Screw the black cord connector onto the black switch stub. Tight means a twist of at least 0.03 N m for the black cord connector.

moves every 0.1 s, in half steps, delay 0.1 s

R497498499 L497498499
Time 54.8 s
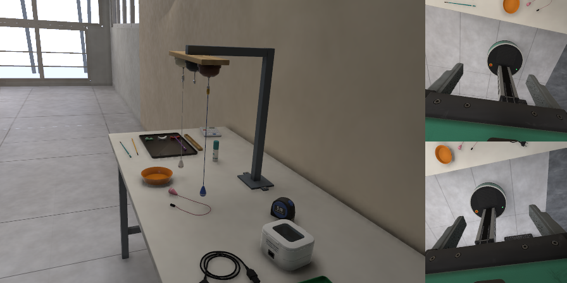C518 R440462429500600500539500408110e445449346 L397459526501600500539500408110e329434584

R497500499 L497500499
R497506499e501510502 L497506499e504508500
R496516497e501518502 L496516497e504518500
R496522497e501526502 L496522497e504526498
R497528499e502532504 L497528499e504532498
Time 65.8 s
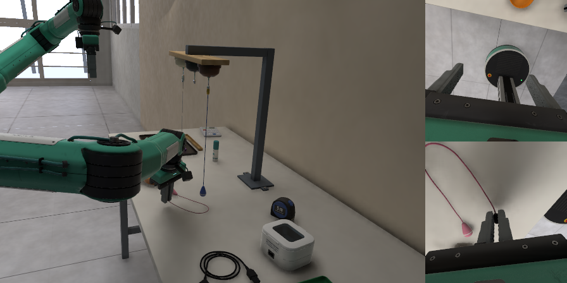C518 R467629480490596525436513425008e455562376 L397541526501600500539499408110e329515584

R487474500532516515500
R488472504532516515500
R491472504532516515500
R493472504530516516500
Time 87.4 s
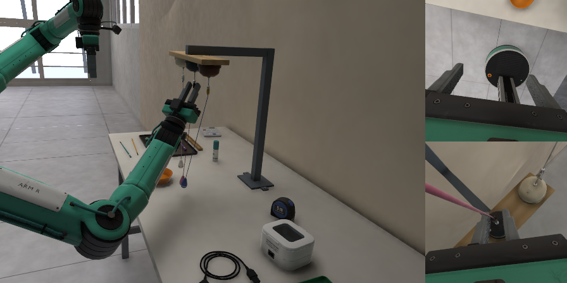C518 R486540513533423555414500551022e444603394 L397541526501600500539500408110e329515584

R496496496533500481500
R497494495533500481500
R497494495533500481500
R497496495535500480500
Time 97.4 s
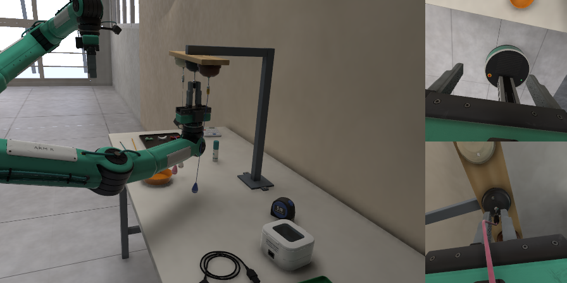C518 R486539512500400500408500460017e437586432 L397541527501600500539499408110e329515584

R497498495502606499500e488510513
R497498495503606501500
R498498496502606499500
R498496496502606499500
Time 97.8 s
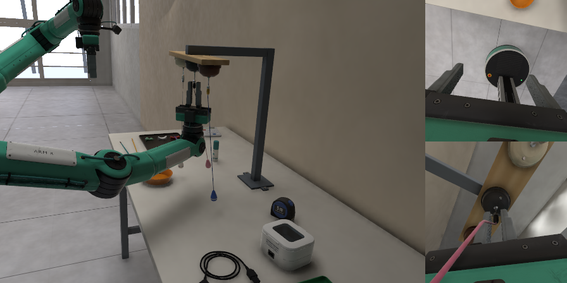C518 R486539512501400499407499537017e436589433 L397541527501600500539499408110e329515584

R497496495502606499500
R496498496502608499500
R498498496502608499500
R498496496502606499500
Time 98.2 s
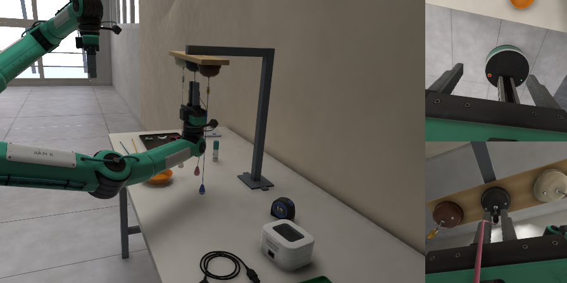C518 R486539512500400499461500592017e435589433 L397541526501600500539499408110e329515584

R498498496500606500500
R497498495503608501500
R497498495502606499500
R496496497500602500500
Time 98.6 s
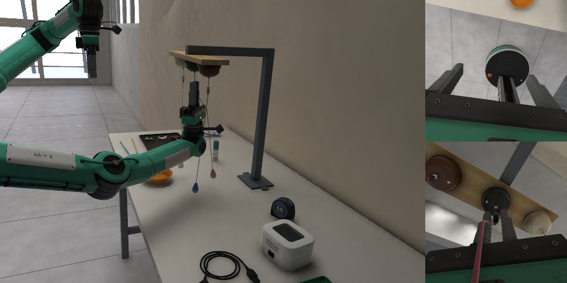C518 R486539512500400499539499592017e434590434 L397541526501600500539499408110e329515584

R498498496500588500500
R497498495502564499483
R497498495502512499500
R498496496500460500500
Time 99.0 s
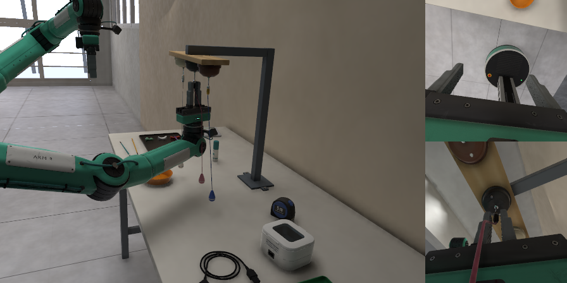C518 R486539512499400500582499558009e433592434 L397541527501600500539499408110e329515584

R498496496498422501500
R498498496498402501500
R496498497500394500500
R496498497499392498500
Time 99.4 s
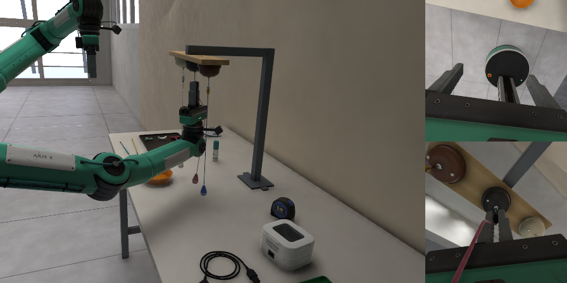C518 R486539511500400500535500594009e434591433 L397541526501600500539500408110e329515584

R498498496499394498500
R498498496498394501500
R498498496498392501500
R499498498498394501500
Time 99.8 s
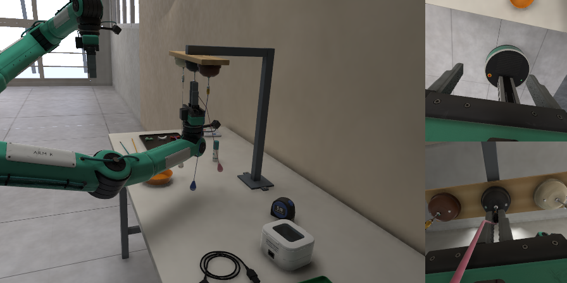C518 R486539511500400499458499591009e435589433 L397541527501600500539499408110e329515584

R499498498498394501500
R498498496498394501500
R496498497498392501500
R497498499500390500500
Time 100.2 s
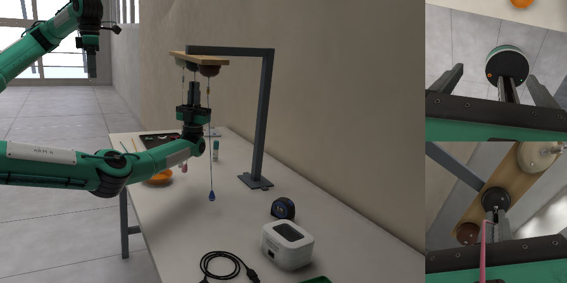C518 R486539511501400500406499534009e436588432 L397541526501600500539499408110e329515584

R496498497499392498500
R498498496497394499500
R498498496498394501500
R498498496498394501500
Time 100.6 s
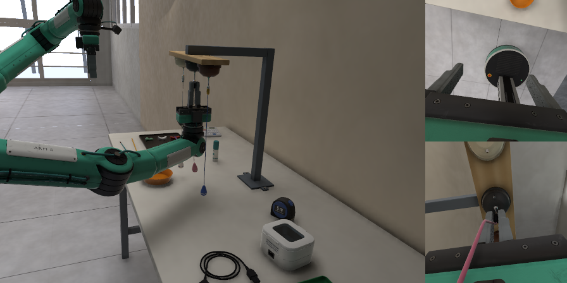C518 R486539512500400500410500456009e437586432 L397541527501600500539499408110e329515584

R498498496498392501500
R498498496498394501500
R498498496498410501500
R498498496500436500515
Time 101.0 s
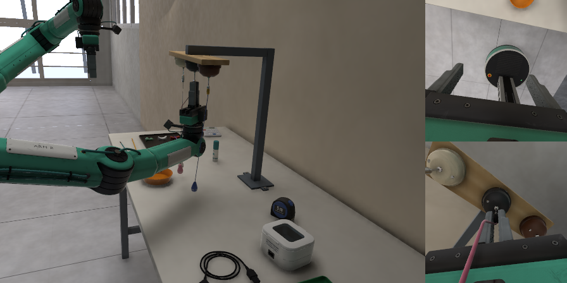C518 R486539512500400500466500406009e438585431 L397541526501600500539499408110e329515584

R498498496500486500509
R498496496500538500500
R497496495501578502500e494512505
R496498497501598502500
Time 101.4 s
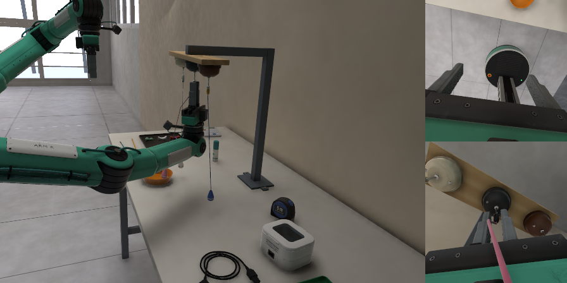C518 R486539512500400500464500407017e438585432 L397541526501600500539499408110e329515584

R498498496500606500500
R498498496502608499500
R497498495502606499500
R497498495502608499500
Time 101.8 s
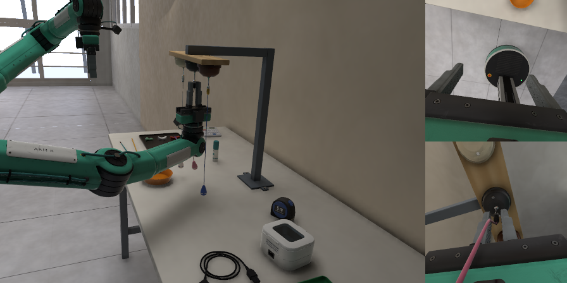C518 R486539512501400500408500460017e437587432 L397541526501600500539499408110e329515584

R497496495502606499500
R498496496502606499500
R498498496502606499500
R498498496502606499500
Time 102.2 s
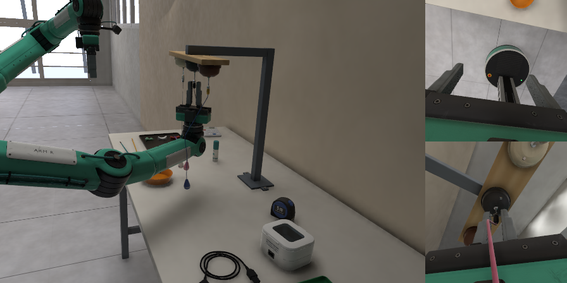C518 R486539512500400500407500537017e436588433 L397541527501600500539499408110e329515584

R496498496502606499500
R496498496500606500500
R497498495503606501500
R498496496502606499500
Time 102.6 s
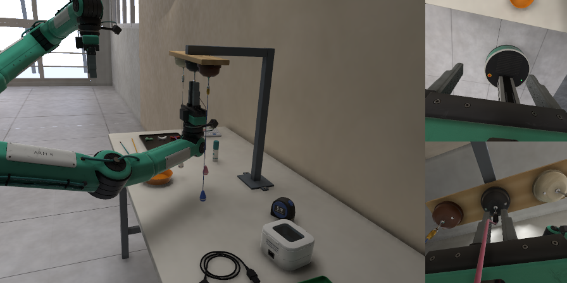C518 R486539511500400500461500592017e435589433 L397541527501600500539499408110e329515584

R496496497502606499500
R497498495502606499500
R497498495502608499500
R498498496500604500500
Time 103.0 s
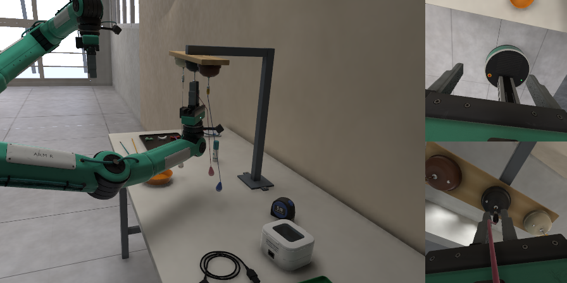C518 R486539512499400500539499592017e434590434 L397541527501600500539499408110e329515584

R498498496500588500500
R498498496502568499500
R498498496502540499500
hold
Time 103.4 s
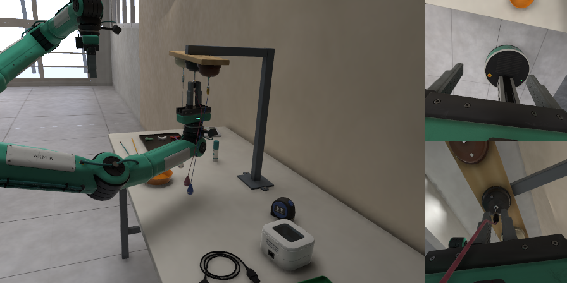C518 R486539512499400500584499555017e434591434 L397541526501600500539499408110e329515584

R497498495
hold
hold
R498496496500496500483
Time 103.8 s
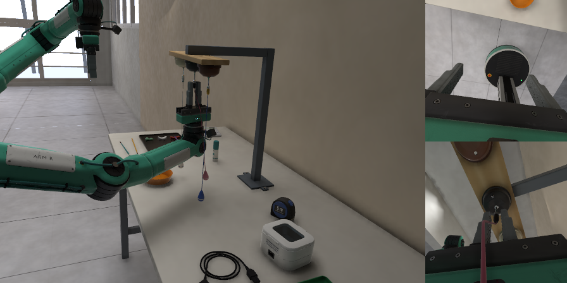C518 R486539512499400500585499553017e434591434 L397541526501600500539499408110e329515584

R498496496500474500500
R498498496500446500500
R497498495498420501500
R498498496498402501500
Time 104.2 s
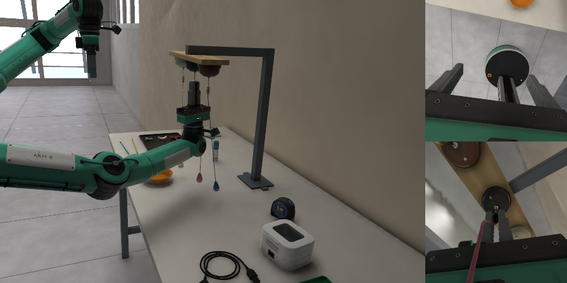C518 R486539512500400500568499574009e434591434 L397541526501600500539499408110e329515584

R498498496500394500500
R496498497500392500500
R496498497500394500500e496496506
R498498496500392500500
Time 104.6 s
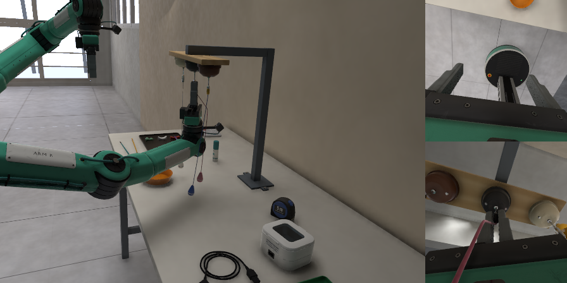C518 R486539511500400500497500600008e435590433 L397541526501600500539499408110e329515584

R498498496500392500500
R496498497500394500500
R496498497500394500500
R496498497498392501500
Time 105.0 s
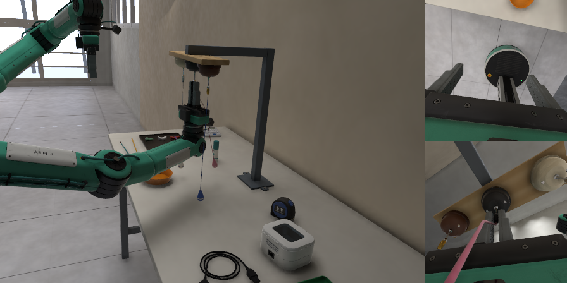C518 R486539511500400499426499568009e435589433 L397541527501600500539499408110e329515584

R496498497497392499500
R498498496497392499500
R498498496499394498500
R498498496500394500500
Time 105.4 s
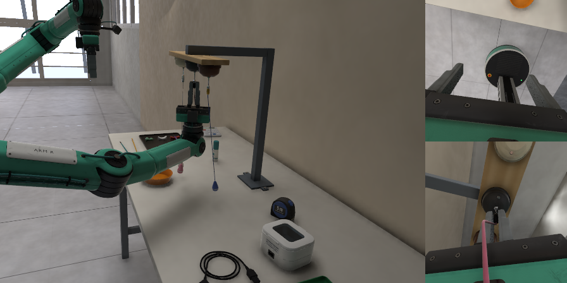C518 R486539512501400500400499494009e436588432 L397541526501600500539499408110e329515584

R498498496498394501500
R496498497498392501500
R498498496500394500500
R498498496500396500500
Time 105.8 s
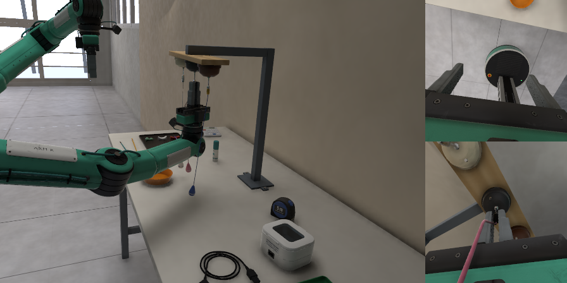C518 R486539512501400500434500425009e437586431 L397541526501600500539499408110e329515584

R498498496498410501500
R500498496498434501514
R500498496500486500508
R498498496500540500500
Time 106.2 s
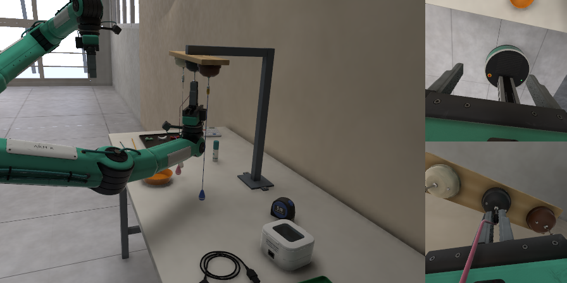C518 R486539511500400500484500401021e438585431 L397541526501600500539499408110e329515584

R496498497500578500500
R498496496502598499500
R498496496502606499500
R496498497502606499500
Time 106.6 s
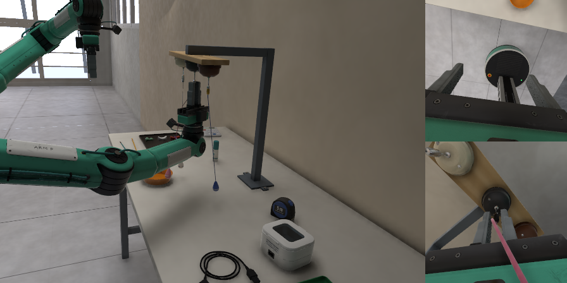C518 R486539512500400500431500428017e437586431 L397541526501600500539499408110e329515584

R497498495502606499500
R497498495502606499500
R497498495502606499500
R497498495503606501500
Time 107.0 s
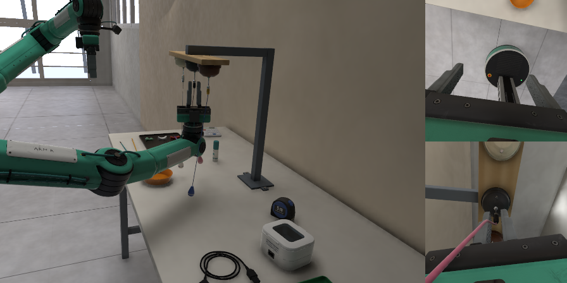C518 R486539512500400500400500498017e437587432 L397541527501600500539499408110e329515584

R498496496502606499500
R498496496502606499500e487506513
R497496495502608499500
R496500496502606499500
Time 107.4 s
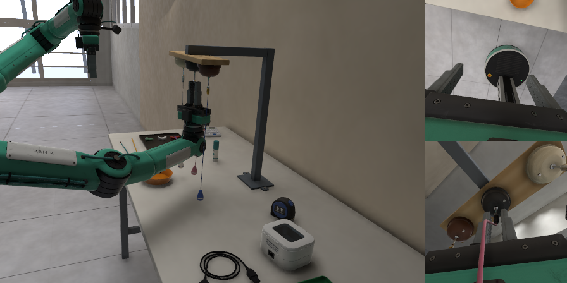C518 R486539512500400499429500570017e436588433 L397541527501600500539499408110e329515584

R496498497502606499500
R498498496503606501500
R498496496500606500500
R497498495500608500500
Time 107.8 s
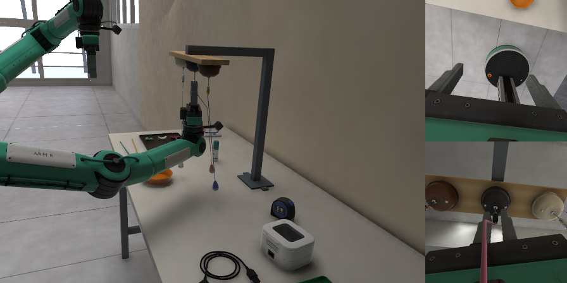C518 R486539512500400499500499600017e434590434 L397541527501600500539499408110e329515584

R497498495502606499500
R496498497502602499500
R496496497502590499500
R497498495500564500483
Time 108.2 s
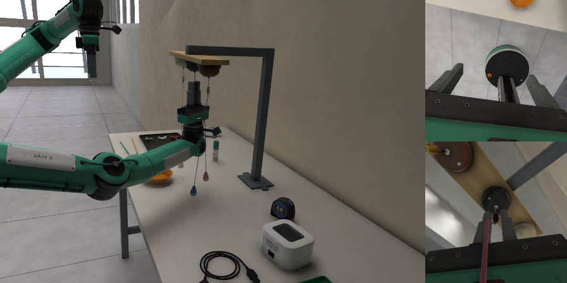C518 R486539512499400500569499572017e434591434 L397541527501600500539499408110e329515584

R499498494500512500500
R499498494500460500500
R497498495500422500500
R498498496500402500500
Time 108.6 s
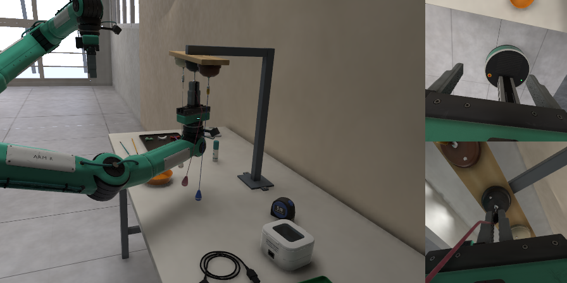C518 R486539512500400500568500574009e434591434 L397541527501600500539499408110e329515584

R498498496500394500500
R498498496498392501500
R498498496498392501500
R498498496500392500500
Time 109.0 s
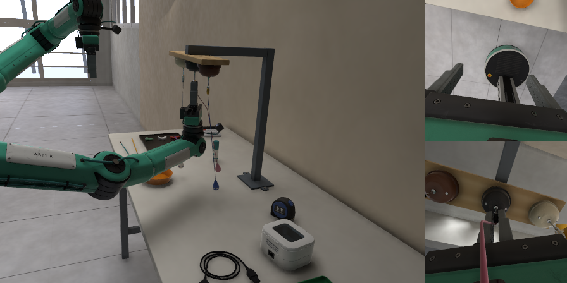C518 R486539511500400500497500600009e435590433 L397541526501600500539499408110e329515584

R496498497499392498500
R496498497500394500500
R498498496498392501500
R499498498498392501500
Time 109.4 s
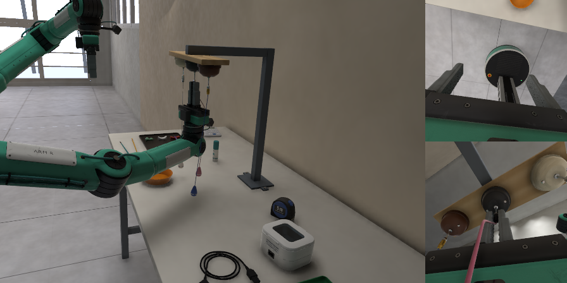C518 R486539511500400499426499567009e435588433 L397541526501600500539499408110e329515584

R498498496498394501500
R498498496498392501500
R496498497500392500500
R497498499500392500500
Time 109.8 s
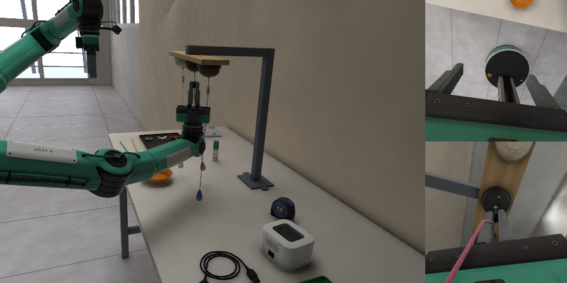C518 R486539511501400500400499495009e437587432 L397541526501600500539499408110e329515584

R496498497497392499500
R498498496497392499500
R500498496500394500500
R498498496500396500500
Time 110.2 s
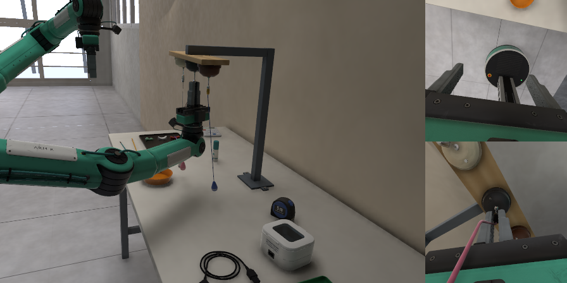C518 R486539512500400500434499425008e437586431 L397541526501600500539499408110e329515584

R498498496498412501500
R498498496498432501500
R498498496498462501500
R498498496500486500500
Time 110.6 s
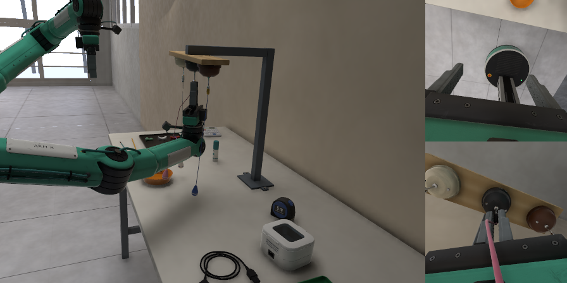C518 R486539512500400500487500401009e438585431 L397541526501600500539499408110e329515584

hold
hold
hold
R498498496500526500514
